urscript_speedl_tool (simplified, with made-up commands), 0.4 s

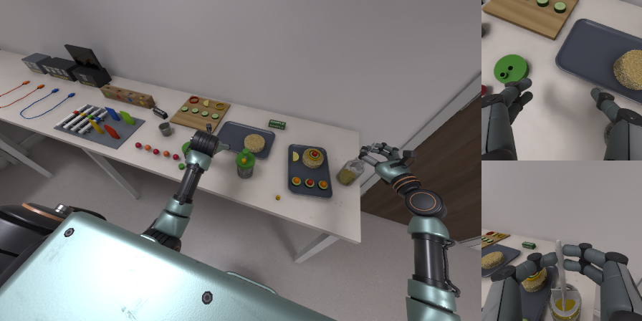R 444 478 420, -9 15 98, 100 2 9, 5, tips 0 -14 129, 12 8 131, -12 9 130. L -114 604 521, -3 79 61, 100 1 4, 91, tips 0 55 146, 12 -53 147, -12 -54 147. Base. Head 20 53. Camera 684, 0 80 60, 100 0 0

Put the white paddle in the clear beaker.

right: speedl(in_tool([-0.017, 0.000, 0.002, 0.00, 0.00, 0.02]), a=5)
right: rq_move(255)
right: set_thumb([0.000, 0.000, 0.000])
right: set_index([0.000, 0.000, 0.000])
right: set_middle([0.000, 0.000, 0.000])
left: speedl(in_tool([0.000, 0.000, 0.000, 0.00, 0.00, 0.00]), a=5)
left: rq_move(70)
left: set_thumb([0.000, 0.000, 0.000])
left: set_index([0.000, 0.000, 0.000])
left: set_middle([0.000, 0.000, 0.000])
set_base([0.000, 0.000, 0.000])
set_head([0.00, 0.00])
